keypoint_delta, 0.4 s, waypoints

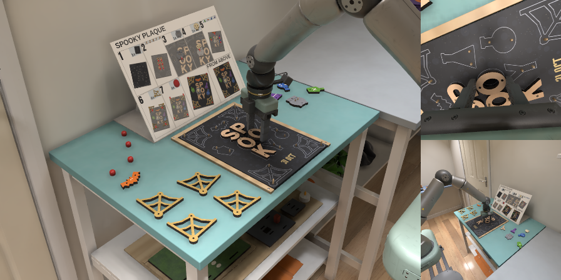R 123 707 1080, -1 100 -1, 53 0 -85, 52. Base. Camera 1537, -1 56 83, 100 1 0

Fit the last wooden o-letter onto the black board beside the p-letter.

R501508501504499492495499507
